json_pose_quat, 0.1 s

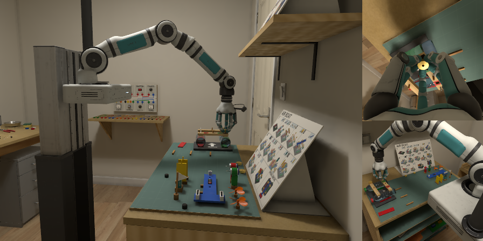R 670 257 985, 0 1 -100, -98 -18 0, 19, tips 0 -17 146, 18 -6 147, 11 15 147, -10 14 146, -15 -5 146. Base. Camera 600 -1149 1245, -12 98 -15, 99 12 1
{"arm": {"position": [0.670, 0.257, 0.985], "rotation": [0.002, -0.769, 0.640, 0.002], "gripper": 0.019, "thumb": [0.000, -0.017, 0.146], "index": [0.018, -0.006, 0.147], "middle": [0.011, 0.015, 0.147], "ring": [-0.010, 0.014, 0.146], "little": [-0.015, -0.005, 0.146]}, "base": [0.000, 0.000, 0.000]}

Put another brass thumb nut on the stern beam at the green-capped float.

{"arm": {"position": [0.670, 0.256, 0.981], "rotation": [0.000, -0.670, 0.742, -0.001], "gripper": 0.005, "thumb": [0.000, -0.006, 0.141], "index": [0.001, -0.003, 0.138], "middle": [0.000, 0.003, 0.138], "ring": [-0.001, 0.003, 0.139], "little": [0.000, -0.002, 0.137]}}
